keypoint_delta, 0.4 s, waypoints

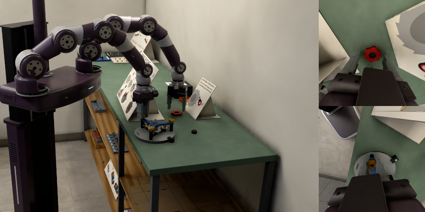R -51 678 1747, 0 100 0, 66 0 75, 25. L 120 716 1971, 1 100 0, 95 -1 -30, 69. Base. Camera 756, 1 34 94, 100 -4 0

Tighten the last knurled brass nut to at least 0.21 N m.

R500500500495500538505500462 L500500500 B500500500
